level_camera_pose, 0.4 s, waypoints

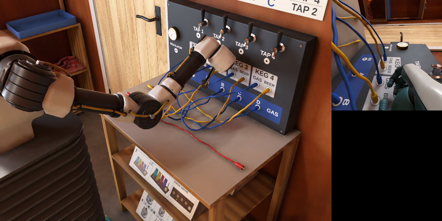R 183 569 1102, 49 62 61, -68 -17 72, 16, tips 19 25 107, 17 68 108, 7 44 69, -10 41 60, -22 40 54. Base. Camera 754, -2 58 81, 100 4 0
R546642525549562561432483572016t500500500i500500500m500500500r500500500l500500500 B500500500

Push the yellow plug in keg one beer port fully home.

R530640540551563558436482575013t499502499i500499500m500499505r500500506l501499505
